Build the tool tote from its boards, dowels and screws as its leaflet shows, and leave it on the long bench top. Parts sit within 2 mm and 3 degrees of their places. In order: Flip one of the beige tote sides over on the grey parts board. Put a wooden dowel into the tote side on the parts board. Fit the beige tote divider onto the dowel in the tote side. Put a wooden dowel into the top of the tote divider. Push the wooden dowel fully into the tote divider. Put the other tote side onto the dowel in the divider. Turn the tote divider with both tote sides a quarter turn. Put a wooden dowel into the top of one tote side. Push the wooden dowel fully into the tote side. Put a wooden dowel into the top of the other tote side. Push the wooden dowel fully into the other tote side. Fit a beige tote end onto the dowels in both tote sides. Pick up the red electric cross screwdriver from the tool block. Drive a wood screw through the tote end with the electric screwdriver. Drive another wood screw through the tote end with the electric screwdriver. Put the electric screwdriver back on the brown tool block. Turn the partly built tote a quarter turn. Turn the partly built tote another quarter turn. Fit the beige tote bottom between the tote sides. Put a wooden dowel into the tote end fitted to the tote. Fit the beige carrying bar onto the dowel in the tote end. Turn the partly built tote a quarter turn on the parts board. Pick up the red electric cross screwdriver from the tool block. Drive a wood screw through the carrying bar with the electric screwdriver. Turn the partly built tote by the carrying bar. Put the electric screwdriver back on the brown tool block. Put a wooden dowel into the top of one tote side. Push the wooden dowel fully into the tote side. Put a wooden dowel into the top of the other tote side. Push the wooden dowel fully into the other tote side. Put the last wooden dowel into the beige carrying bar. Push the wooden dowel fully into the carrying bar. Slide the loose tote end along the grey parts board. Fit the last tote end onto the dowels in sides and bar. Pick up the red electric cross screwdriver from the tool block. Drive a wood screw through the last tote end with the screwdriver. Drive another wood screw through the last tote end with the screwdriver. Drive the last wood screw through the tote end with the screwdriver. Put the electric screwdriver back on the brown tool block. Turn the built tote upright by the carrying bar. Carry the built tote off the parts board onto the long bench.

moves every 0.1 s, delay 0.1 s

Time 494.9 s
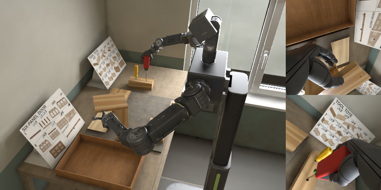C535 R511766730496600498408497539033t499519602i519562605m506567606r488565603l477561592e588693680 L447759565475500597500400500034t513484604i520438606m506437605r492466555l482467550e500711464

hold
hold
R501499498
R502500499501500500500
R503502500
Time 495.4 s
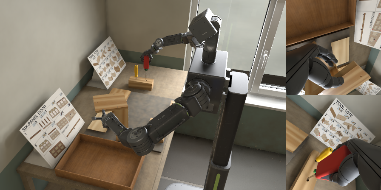C535 R510766729496600498408497539033t499519602i519562605m506567606r488565603l477561592e588693680 L447759565475500597500400500034t513484604i520438606m506437605r492466555l482467550e500711464

R503503500502500500500
R502505499
R502505499
R501504499
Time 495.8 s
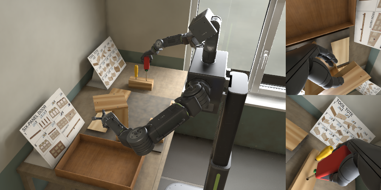C535 R511768730496600500408496539033t499519602i519562605m506567606r488565603l477561592e588693680 L447759565475500597500400500034t513484604i520438606m506437605r492466555l482467550e500711464

R502502499
hold
hold
hold
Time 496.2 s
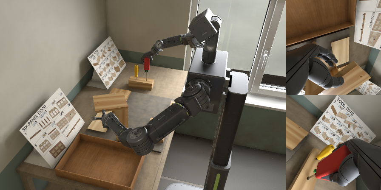C535 R511769730496600500408496539033t499519602i519562605m506567606r488565603l477561592e587694679 L447759565475500597500400500034t513484604i520438606m506437605r492466555l482467550e500711464

R501500498
R501504498
R500509498
R501514498
R501518499
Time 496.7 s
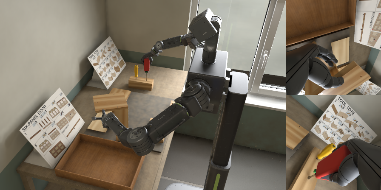C535 R511772730496600500408496539033t499519602i519562605m506567606r488565603l477561592e586695679 L447759565475500597500400500034t513484604i520438606m506437605r492466555l482467550e500711464

R501521499
R501520499
R501518498
R501513498
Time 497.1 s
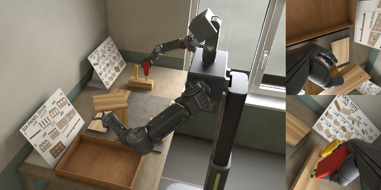C535 R511779730496600499408496539033t499519602i519562605m506567606r488565603l477561592e583700678 L447759565475500597500400500034t513484604i520438606m506437605r492466555l482467550e500711464

R502509498
R501504499501500500500
R501502499t516548473r505490498
hold
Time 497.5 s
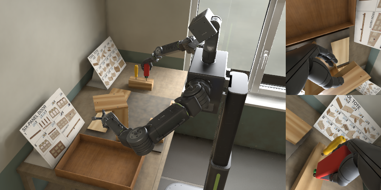C535 R511783730496600500408496539033t499519602i519562605m506567606r488565603l477561592e582703677 L447759565475500597500400500034t513484604i520438606m506437605r492466555l482467550e500711464

hold
hold
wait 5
R501498500t507528491i498485496m499489498r502495499
Rt501500500i500499500m500499500r500499500
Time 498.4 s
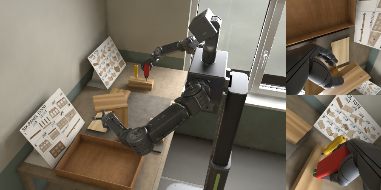C535 R511783730496600500408496539033t498519602i519562605m506567606r489566603l477561592e581704677 L447759565475500597500400500034t513484604i520438606m506437605r492466555l482467550e500711464

Rt500499500i500501500m500501500r500501500l500501500
Rt500499500i500501500m500502500r500502500l500502500
Rt500499500i499501500m500502500r501503500l500503500
Rt500499500i499502500m500502500r501503500l500504500
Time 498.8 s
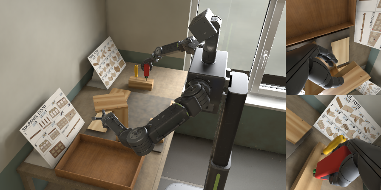C535 R511783730496600500408496539039t498516602i520564605m507570606r488567603l477562592e581704677 L447759565475500597500400500034t513484604i520438606m506437605r492466555l482467550e500711464

Rt505490501i499508500m499508500r501509499l500508500
Rt511484501i499516499m498514499r501514499l501510500
R501499498t515483501i498518499m498516498r502516498l501509499
Rt513489501i499509500m497510499r501509499
